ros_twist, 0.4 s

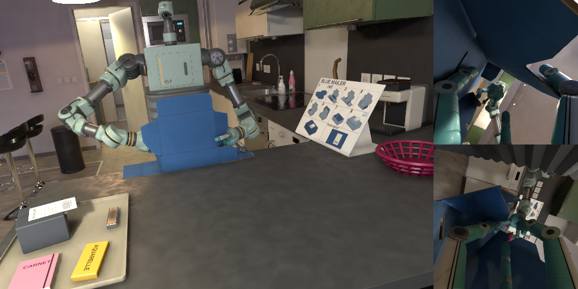R 372 -86 78, -15 93 -33, 20 35 91, 44, tips 0 -30 147, 26 15 146, -26 15 147. L 449 68 77, 43 -90 -4, 81 37 45, 120, tips 0 72 147, 54 -31 149, -60 -35 147. Base. Camera 1639 -141 451, -94 19 -30, 22 97 -9

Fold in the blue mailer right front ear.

right_twist: {linear: {x: 0.055, y: -0.125, z: 0.001}, angular: {x: 0.01, y: -0.20, z: -0.14}}
right_gripper: {position: 0.044}
right_thumb: {thumb_x: 0.000, thumb_y: 0.000, thumb_z: 0.000}
right_index: {index_x: 0.000, index_y: 0.000, index_z: 0.000}
right_middle: {middle_x: 0.000, middle_y: 0.000, middle_z: 0.000}
left_twist: {linear: {x: 0.000, y: 0.000, z: 0.000}, angular: {x: 0.00, y: 0.00, z: 0.00}}
left_gripper: {position: 0.142}
left_thumb: {thumb_x: 0.000, thumb_y: 0.000, thumb_z: 0.000}
left_index: {index_x: 0.000, index_y: 0.000, index_z: 0.000}
left_middle: {middle_x: 0.000, middle_y: 0.000, middle_z: 0.000}
cmd_vel: {linear: {x: 0.000, y: 0.000}, angular: {z: 0.000}}
